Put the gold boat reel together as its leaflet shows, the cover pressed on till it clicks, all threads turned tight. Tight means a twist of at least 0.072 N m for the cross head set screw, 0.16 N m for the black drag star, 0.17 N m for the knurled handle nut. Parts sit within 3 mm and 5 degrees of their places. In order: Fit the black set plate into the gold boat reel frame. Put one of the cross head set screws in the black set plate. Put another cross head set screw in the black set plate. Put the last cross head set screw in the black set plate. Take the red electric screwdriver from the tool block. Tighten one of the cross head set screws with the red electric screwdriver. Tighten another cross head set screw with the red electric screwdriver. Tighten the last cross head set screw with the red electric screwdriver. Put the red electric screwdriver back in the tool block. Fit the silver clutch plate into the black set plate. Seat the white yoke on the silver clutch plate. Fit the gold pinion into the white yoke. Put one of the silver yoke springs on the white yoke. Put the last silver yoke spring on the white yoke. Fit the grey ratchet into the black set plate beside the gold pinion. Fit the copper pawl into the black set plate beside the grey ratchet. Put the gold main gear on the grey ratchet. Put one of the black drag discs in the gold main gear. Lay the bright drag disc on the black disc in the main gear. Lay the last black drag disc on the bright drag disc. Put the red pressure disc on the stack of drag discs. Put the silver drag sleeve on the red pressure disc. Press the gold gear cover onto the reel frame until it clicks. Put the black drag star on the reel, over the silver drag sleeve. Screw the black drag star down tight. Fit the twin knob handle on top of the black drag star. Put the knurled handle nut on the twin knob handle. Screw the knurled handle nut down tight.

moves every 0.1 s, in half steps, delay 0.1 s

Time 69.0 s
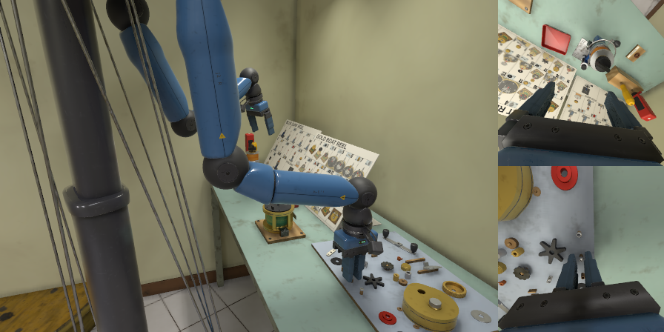C517 R562625411500600500405500468017e487544399 L512558560523596518437500578094e442537504

R498500500500500500489
R498500500
hold
hold
hold
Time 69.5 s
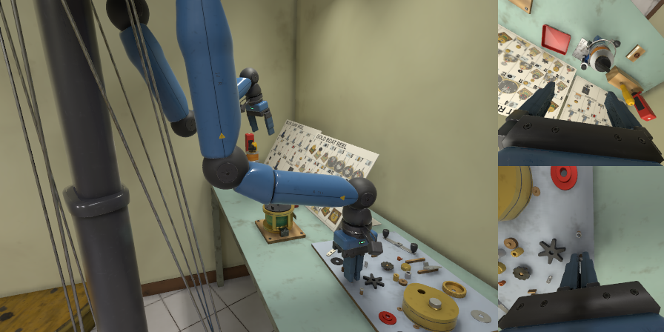C517 R562625411500600500405500468008e486544399 L512558560523596518437500578094e442537504

hold
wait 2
R500478502
R496458507500498500500
R483458523500492500500
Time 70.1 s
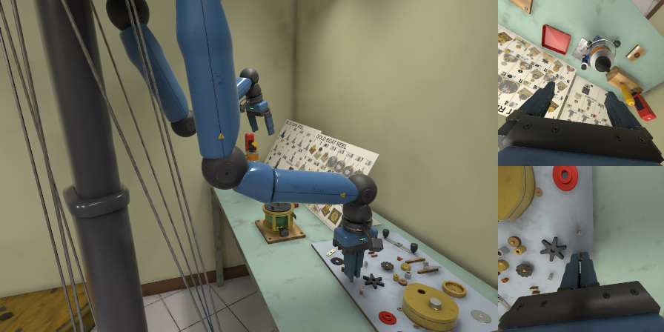C517 R562622411500600500405500468008e486544399 L512558560523596518437500578094e442537504

R470464543500484500500
R460466561500476500500
R452466571500472500500
R448466577500470500500
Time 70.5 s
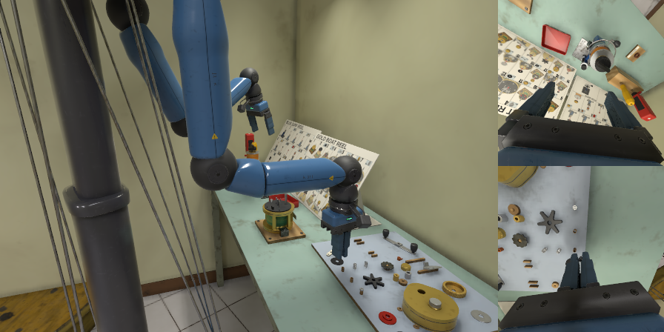C517 R555614422500600500411500455008e480544397 L512558560523596518437500578094e442537504

R446466580500468502500
R445464582502468502500
R445464582502468500500
R447464583502468500500
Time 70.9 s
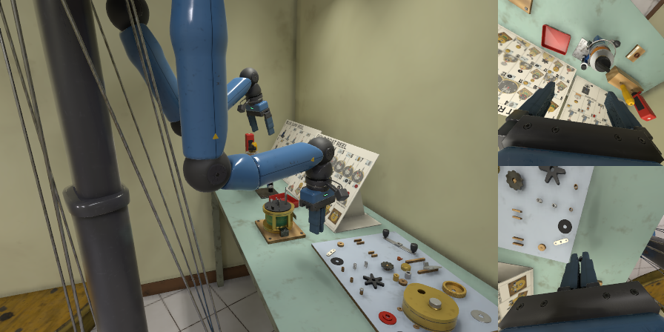C517 R543606440500600499424500434008e477544395 L512558560523596518437500578094e442537504

R447464583502468502500
R446466580502468502500
R448468579500470500500
R454474572500474500500
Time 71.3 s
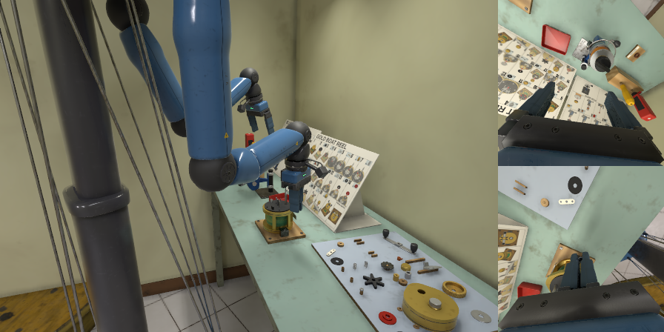C517 R529597460501600499445500416008e481545397 L512558560523596518437500578094e442537504

R460480563502476502500
R466492552502480502500
R475506542502484502500
R485524523502490500500
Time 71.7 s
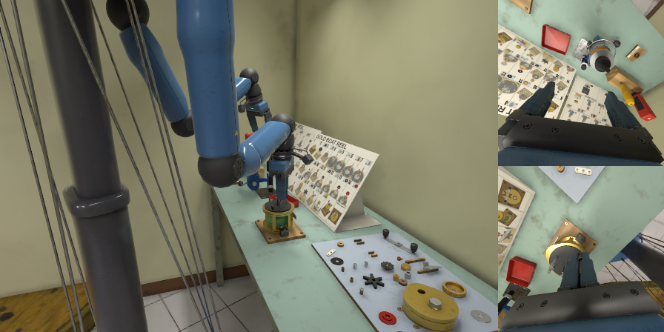C517 R522595471500600500457500409008e484544401 L512558560523596518437500578094e442537504

R494536509500496500500
R498536502
R500526500
R500514500
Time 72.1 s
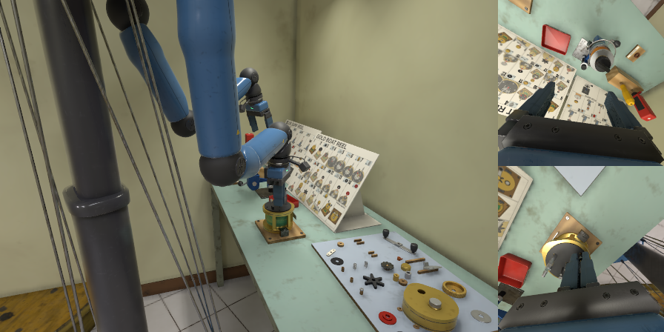C517 R521602473500600499460499408008e484544403 L512558560523596518437500578094e442537504

hold
hold
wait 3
R500502500
R500506500
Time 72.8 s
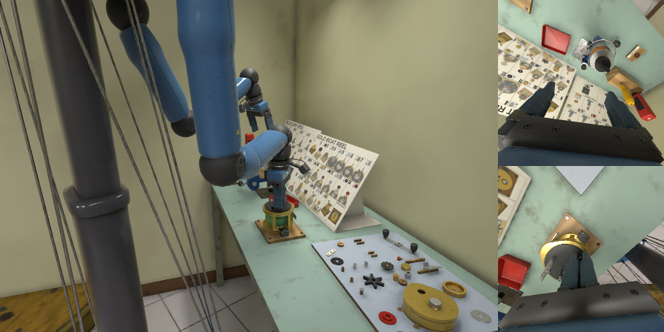C517 R521603473500600500460500408008e484544402 L512558560523596518437500578094e442537504

R500508500
R500508500
R500510500
R500508500
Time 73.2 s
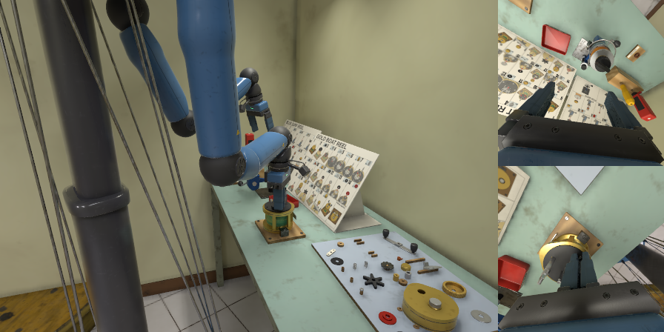C517 R521605473500600500460500408008e484544403 L512558560523596518437500578094e442537504

hold
R500500500
hold
hold
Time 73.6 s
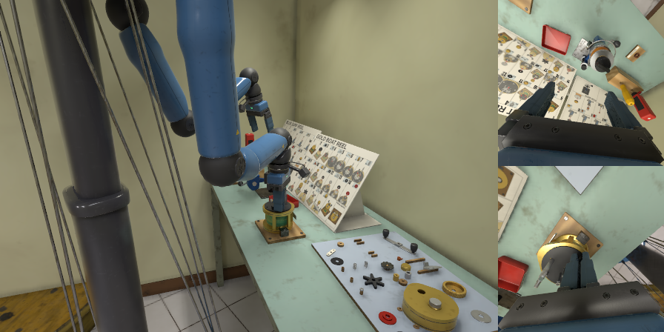C517 R521606473500600500460500408008e484544402 L512558560523596518437500578094e442537504

hold
hold
hold
R502500502500500500506
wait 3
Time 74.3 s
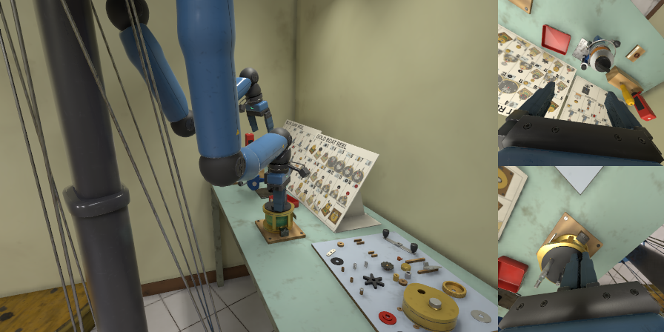C517 R521606473500600499460499408008e484544403 L512558560523596518437500578094e442537504

R500500500
hold
R498490500
R498470500
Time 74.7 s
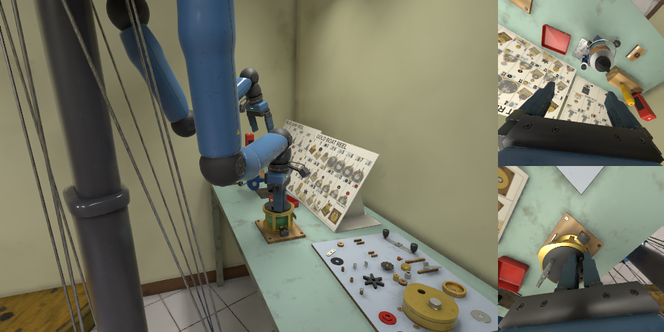C517 R521606473500600499460500408014e484544403 L512558560523596518437500578094e442537505

R500452500
R500440500
R500440498
R503448495500502500500
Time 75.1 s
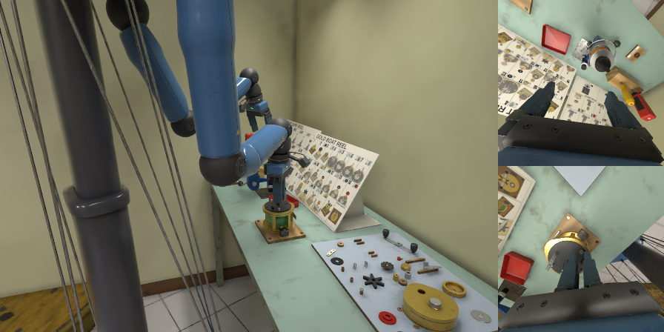C517 R521596473500600500460500408014e484544403 L512558560523596518437500578094e442537504

R509464488500504500517
R516486473500506500500
R523504458500510500500
R532516446500514500500
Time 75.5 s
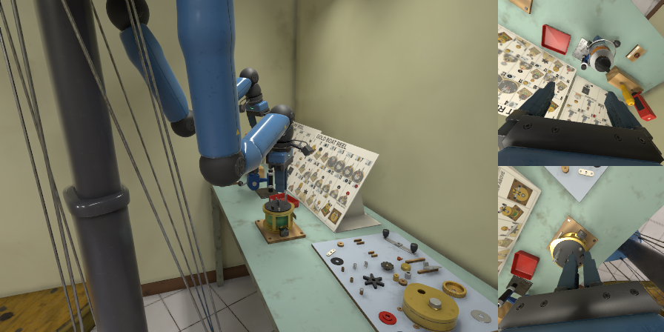C517 R524589469500600500457500410028e483544400 L512558560523596518437500578094e442537504

R539524435500518500500
R545528426500520500500
R548530420498520500500
R549530416498522500500
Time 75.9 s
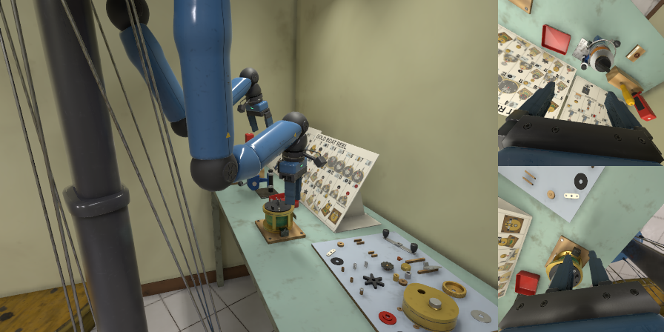C517 R532593456500600501446500416031e480544396 L512558560523596518437500578094e442537504

R549530416500522498500
R549532417498522498500
R551532417498522500500
R551530417498522500500
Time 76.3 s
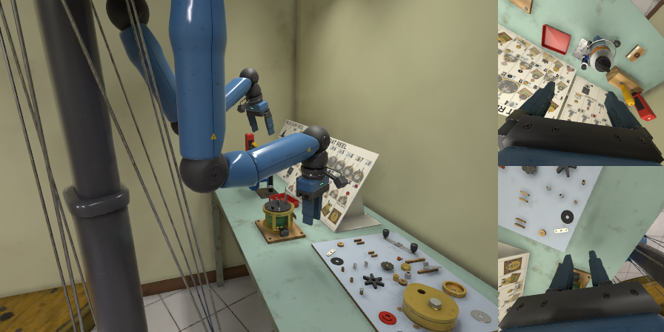C517 R543600437500600500433500426031e476544394 L512558560523596518437500578094e442537505

R551530417498522498500
R551530415498522498500
R550530419498522500500
R547528426498520500500
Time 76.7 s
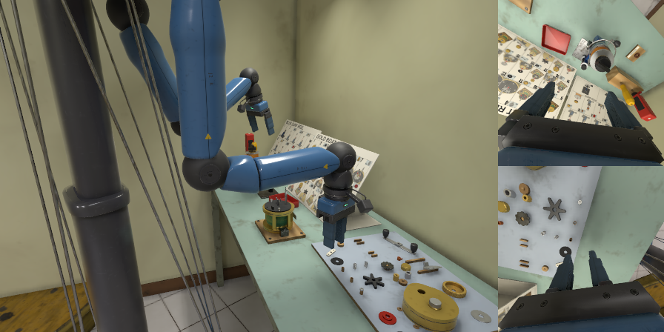C517 R554607419500600501421500439031e477544397 L512558560523596518437500578094e442537505

R541524435498516498500
R532522446498514498500
R525520460498510500500
R515522477498506500500
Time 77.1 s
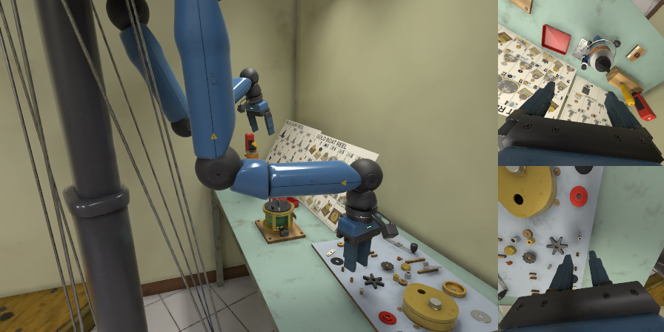C517 R563614403500600500413500451031e485544398 L512558560523596518437500578094e442537504

R506518489
hold
R500502500
hold
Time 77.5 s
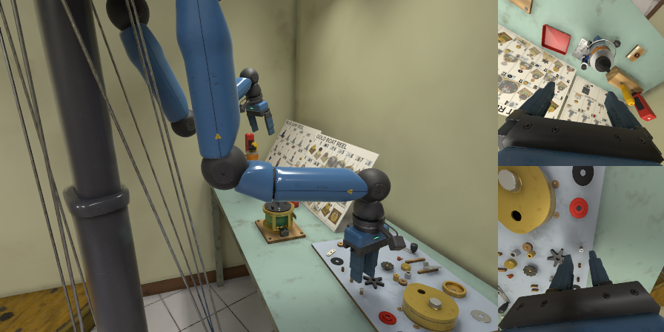C517 R564617401500600500412500452031e486544398 L512558560523596518437500578094e442537504

hold
hold
R501510496500500500486
R501520494
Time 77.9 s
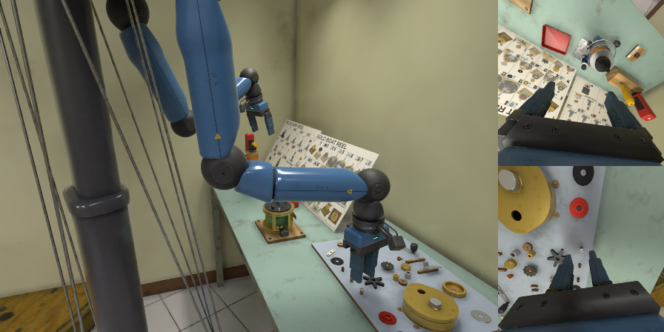C517 R565618401500600500412500452031e486544398 L512558560523596518437500578094e442537504

R499526496
R500528498
R500526500
R500520500
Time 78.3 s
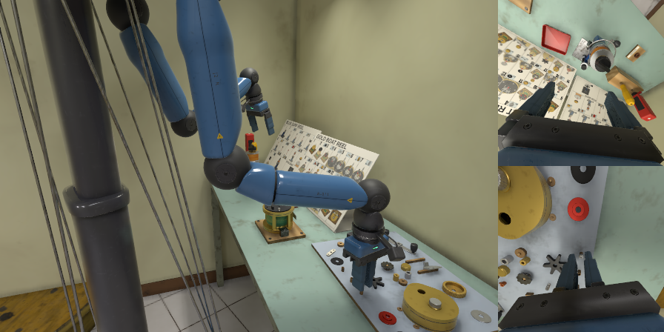C517 R565624400500600500412500452017e488544398 L512558560523596518437500578094e442537504

R498510500
hold
hold
R500500500500500500489
hold
